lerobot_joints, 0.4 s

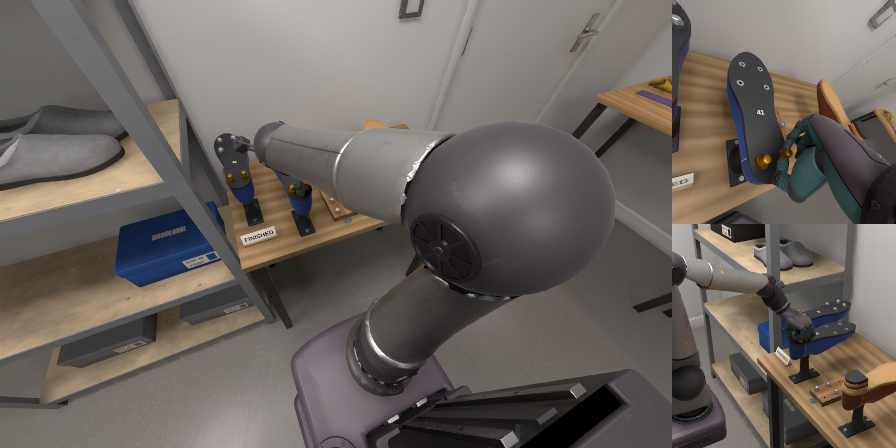R joints 96 0 109 113 -40 51 77, 468 3 169, 0 0 -100, 73 -68 0, 5, tips 18 33 106, 18 61 108, 7 44 63, -10 41 57, -22 42 51. Torso joints 508. Base. Camera 10 123 626, 56 -25 -79, -40 -91 0
{"j1.pos": 96.1, "j2.pos": 0.4, "j3.pos": 108.6, "j4.pos": 113.2, "j5.pos": -40.0, "j6.pos": 51.4, "j7.pos": 77.0, "grip.pos": 5, "thumb_x.pos": 18.2, "thumb_y.pos": 33.0, "thumb_z.pos": 105.6, "index_x.pos": 18.1, "index_y.pos": 60.7, "index_z.pos": 108.3, "middle_x.pos": 6.7, "middle_y.pos": 44.4, "middle_z.pos": 62.8, "ring_x.pos": -9.9, "ring_y.pos": 41.4, "ring_z.pos": 56.9, "little_x.pos": -21.7, "little_y.pos": 41.6, "little_z.pos": 51.5, "t1.pos": 507.9, "forward.pos": 0.0, "left.pos": 0.0, "turn_left.pos": 0.0}

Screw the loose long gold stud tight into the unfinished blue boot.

{"j1.pos": 99.3, "j2.pos": -11.9, "j3.pos": 107.7, "j4.pos": 108.9, "j5.pos": -28.3, "j6.pos": 57.2, "j7.pos": 84.1, "grip.pos": 7, "thumb_x.pos": 18.3, "thumb_y.pos": 29.9, "thumb_z.pos": 105.8, "index_x.pos": 18.2, "index_y.pos": 62.7, "index_z.pos": 108.3, "middle_x.pos": 6.7, "middle_y.pos": 44.3, "middle_z.pos": 62.8, "ring_x.pos": -9.9, "ring_y.pos": 40.8, "ring_z.pos": 57.5, "little_x.pos": -21.9, "little_y.pos": 41.5, "little_z.pos": 52.0, "t1.pos": 508.1, "forward.pos": 0.0, "left.pos": -0.1, "turn_left.pos": 0.0}
